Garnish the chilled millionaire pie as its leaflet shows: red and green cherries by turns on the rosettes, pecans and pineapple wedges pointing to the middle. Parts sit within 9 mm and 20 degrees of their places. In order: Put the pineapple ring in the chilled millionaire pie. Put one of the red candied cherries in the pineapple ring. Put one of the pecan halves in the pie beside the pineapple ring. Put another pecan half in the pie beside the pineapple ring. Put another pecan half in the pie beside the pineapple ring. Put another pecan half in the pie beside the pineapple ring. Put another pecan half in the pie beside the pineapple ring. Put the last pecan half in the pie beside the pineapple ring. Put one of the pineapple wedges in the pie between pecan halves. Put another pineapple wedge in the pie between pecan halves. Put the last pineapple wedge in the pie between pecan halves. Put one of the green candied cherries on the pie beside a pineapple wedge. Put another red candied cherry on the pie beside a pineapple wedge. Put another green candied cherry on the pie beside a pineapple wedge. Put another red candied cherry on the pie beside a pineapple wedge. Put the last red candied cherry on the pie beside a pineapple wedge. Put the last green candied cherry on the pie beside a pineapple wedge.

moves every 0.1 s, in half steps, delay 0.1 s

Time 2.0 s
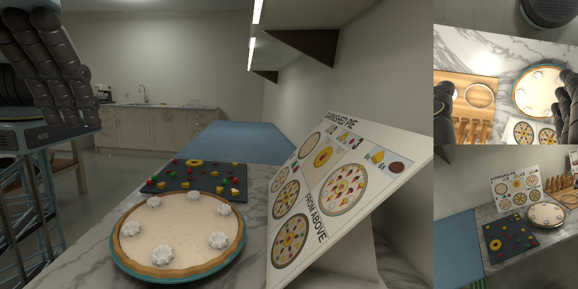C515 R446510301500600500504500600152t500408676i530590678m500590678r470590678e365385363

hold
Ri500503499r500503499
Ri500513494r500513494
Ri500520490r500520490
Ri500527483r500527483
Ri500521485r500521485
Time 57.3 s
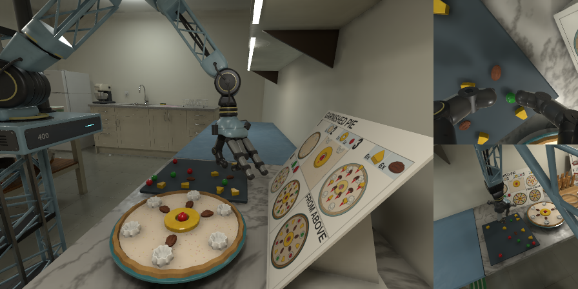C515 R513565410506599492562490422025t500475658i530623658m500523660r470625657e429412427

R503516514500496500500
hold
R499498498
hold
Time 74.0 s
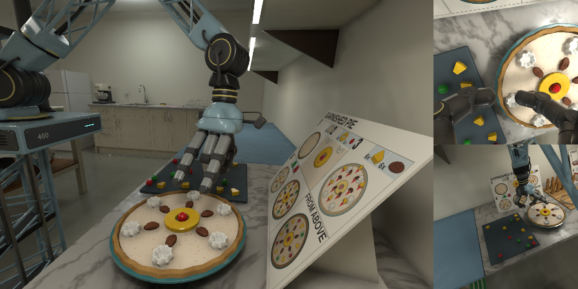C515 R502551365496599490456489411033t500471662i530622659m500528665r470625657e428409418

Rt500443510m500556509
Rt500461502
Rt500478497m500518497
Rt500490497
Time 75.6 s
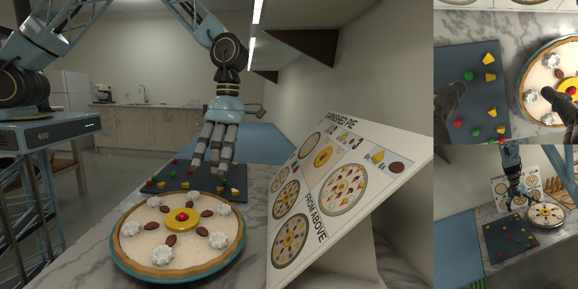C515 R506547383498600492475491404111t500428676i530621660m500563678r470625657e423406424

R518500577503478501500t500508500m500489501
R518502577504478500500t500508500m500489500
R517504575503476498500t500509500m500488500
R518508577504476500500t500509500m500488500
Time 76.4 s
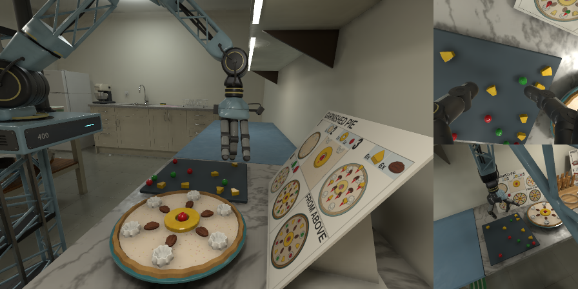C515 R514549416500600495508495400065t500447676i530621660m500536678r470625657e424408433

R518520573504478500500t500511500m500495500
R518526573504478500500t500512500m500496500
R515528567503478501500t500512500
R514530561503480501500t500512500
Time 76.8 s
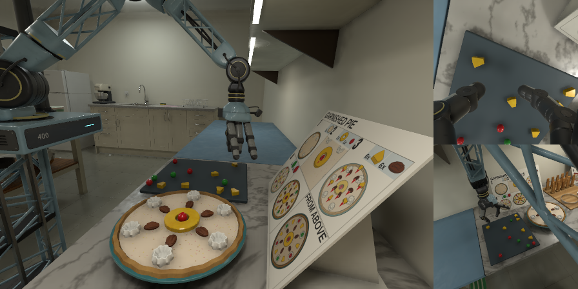C515 R517554431500600497525497403045t500460676i530621660m500528678r470625657e427413437

R511534549503482501500t500503499m500494498r500499501
R509532536502486499500t500511497i500500499m500481494r500495505
R506526522502492499500t500502500i500503497m500501500r500500501
R504520516t500502500m500502501
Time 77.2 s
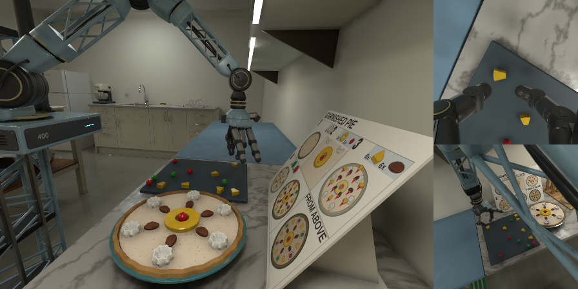C515 R520561441500600498537499407023t500470675i530619662m500517675r470623659e431418440

R501512506t500500501i500505496m500510503r500502498
Rt500501501i500505496
Ri500505496m500504501r500502498
Ri500502498r500503497
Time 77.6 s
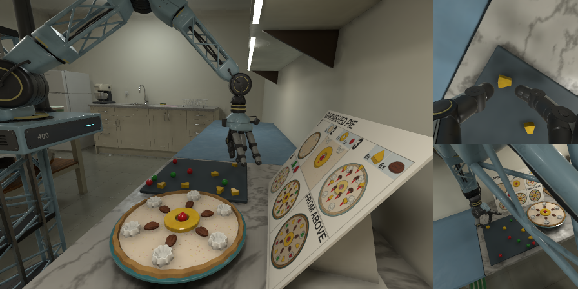C515 R520563442500600499537499407032t500470676i530623659m500526678r470622659e432418440

R500502500
R501514502
R501526502500498500500
R501528502
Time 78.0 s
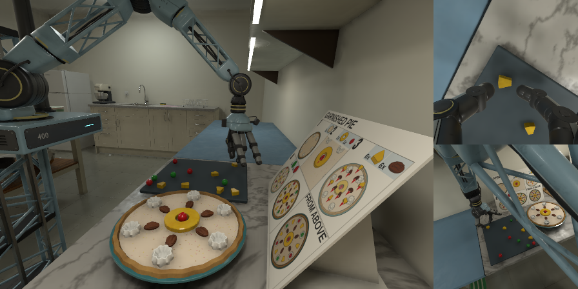C515 R520565442500600499537499407033t500471676i530624657m500527678r470622659e433420440

R500522500
R498512501
hold
hold
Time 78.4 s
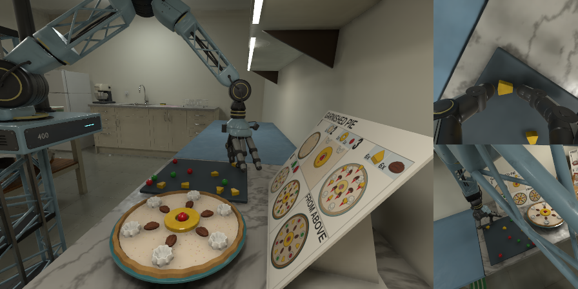C515 R520569443500600499538499407033t500471676i530624657m500527678r470622659e434422441

hold
Rt500504500m500497500r500502498
Rt500505500m500495500
Rt500505500m500495500
Rt500505500m500495500r500503497
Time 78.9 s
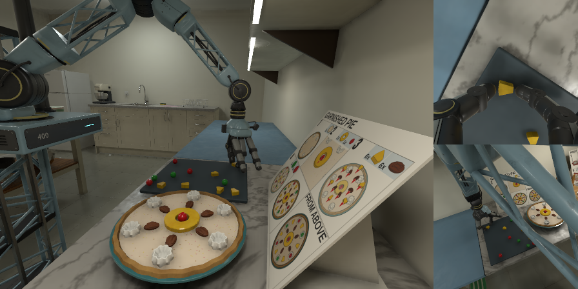C515 R520569443500600499538499407026t500474676i530624657m500524678r470621660e434421441

Rt500505500m500495500
Rt500505500m500495500
Rt500502499i500499501m500497499r500503497
Ri500495504m500497498r500501499
R499494498i500494505r500500499
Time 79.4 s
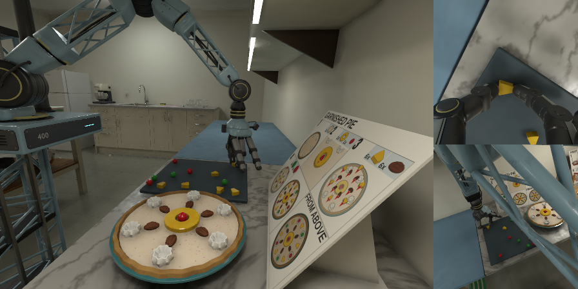C515 R520569443500600499538499407020t500477676i530623658m500521678r470620661e434421441

R499484498i500494505r500500499
R496472493500498500500i500495504r500501499
R490464483500494500500
R478458462500488500500
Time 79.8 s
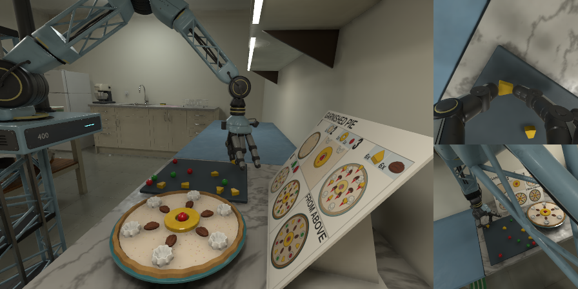C515 R519564441500600499540499408020t500477676i530616664m500521678r470615665e432418439

R465458442500482500500
R456464426500476500500
R448470417501474502500
R446476411501472502500
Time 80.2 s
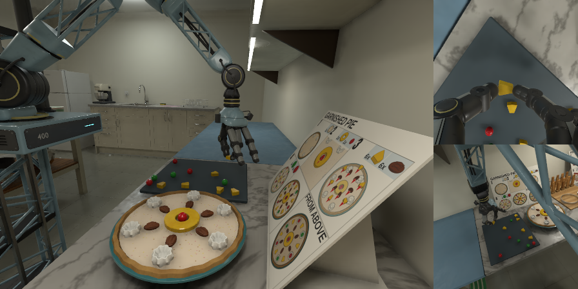C515 R510556427501600499554499416020t500477676i530616664m500521678r470616665e425408429

R445480407501472502500
R444486408501474502500
R445488410498474501500
R445490410498474501500
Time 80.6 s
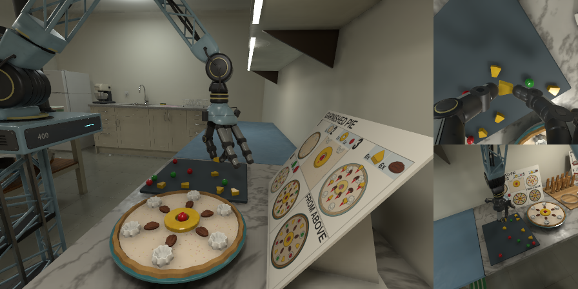C515 R499552407501600499570499429020t500477676i530616664m500521678r470616665e418400416

R445492410500472500500
R445496407501472502500
R445498407499474503500
R444500408499474503500
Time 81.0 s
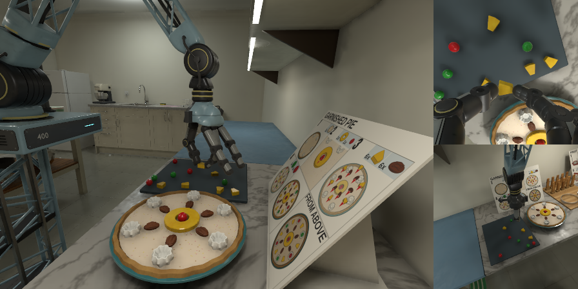C515 R487551388501600500583499444020t500477676i530616664m500521678r470616665e411395404

R444500408498474501500
R445502407500474500500
R445506410500474500500
R444508408499474503500
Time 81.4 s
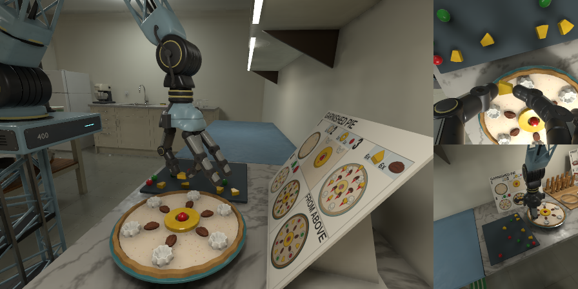C515 R474552365501600500593499464020t500477676i530616664m500521678r470616665e406393393

R445510410498472501500
R450514416500474500500
R455516424500478500500
R463516438500484500500
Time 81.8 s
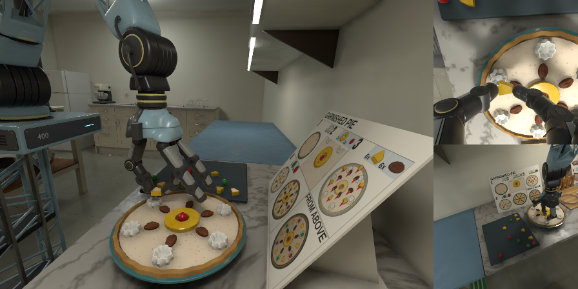C515 R464555350501600500598499480020t500477676i530616664m500521678r470616665e402393381

R474516457498488501500
R484512475
R494504490500498500500
R498500497
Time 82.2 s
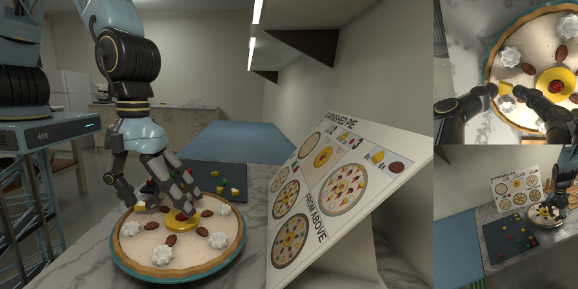C515 R461557343501600500599499486020t500477676i530616664m500521678r470616665e401394377

hold
hold
R500510500
R499520498
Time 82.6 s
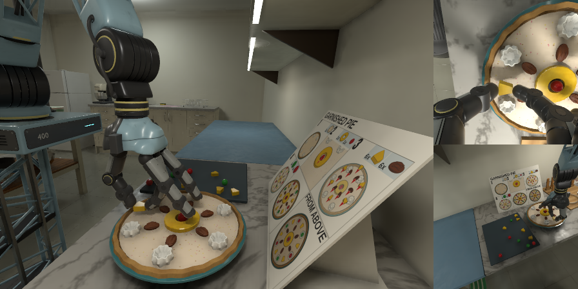C515 R460559343501600500599499486020t500477676i530616664m500521678r470616665e402394377

R499522498
R500516500
hold
hold
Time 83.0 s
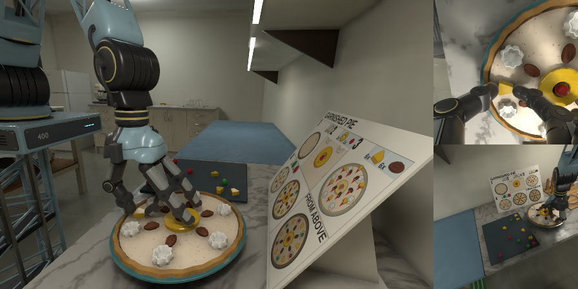C515 R460561343501600500599499486020t500477676i530616664m500521678r470616665e404396375

hold
R498498501i500499501m500498500r500502498
Rt500501500i500499500m500499500r500501499
R500498500t500499500i500500499m500501500r500501500
R502496499i500501499
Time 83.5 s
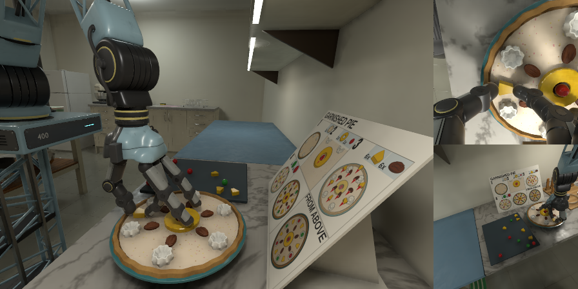C515 R460561343501600500599499486021t500476676i530614665m500521678r470614666e404396375

R500488500t500498500m500501500
R500478504500498500500m500501500r500500501
R506472522500496500500t500498500i500501500m500502500r500502499
R514474545500492500500t500498500i500504497m500502500r500505496
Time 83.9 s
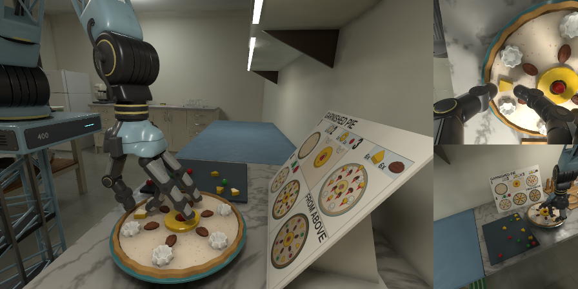C515 R461557345501600500599499487025t500475676i530617663m500523678r470616665e401394378

R524480571500488500500i500506495r500507494
R530488591500484500500i500506495m500501500
R532496601501480502500
R532502606501480502500i500503498r500505496
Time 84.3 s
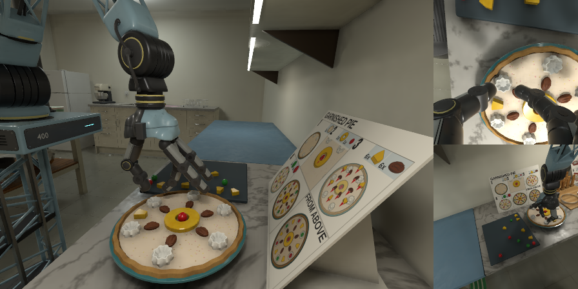C515 R467554363501600500600499499027t500473676i530624658m500524678r470620661e401392386

R533508608500480500500r500505496
R535516607500480500500
R531524595500482500500i500501499
R526528579502484499500i500502498r500502498
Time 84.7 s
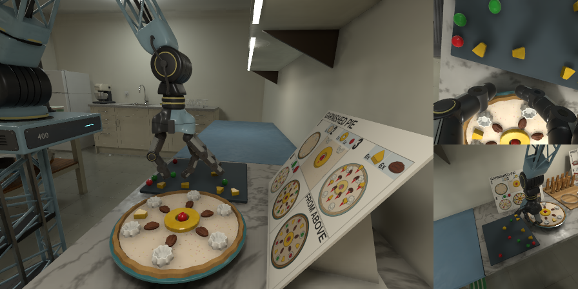C515 R473557385500600499599500513028t500473676i530623659m500524678r470623659e407394395

R518528556502488499500
R512526537502492499500
R505518518i500503497
hold
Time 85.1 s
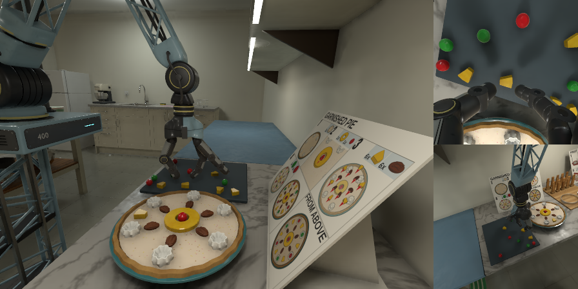C515 R476563394501600500598499519028t500473676i530622659m500524678r470623659e412397397

hold
hold
hold
R499506498t500498500m500503500
R501512497500502500500
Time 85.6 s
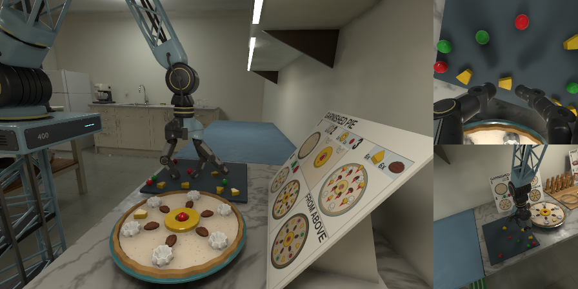C515 R476563394501600500598499519028t500473676i530622659m500524678r470623659e413397397

R501520497t500498500m500502500
R501522497
R499520498
R500516500
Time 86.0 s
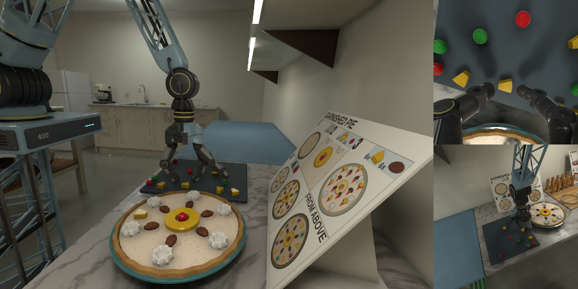C515 R476567393501600500598499518032t500471676i530622659m500527678r470623659e416399397

hold
R500504500
hold
hold
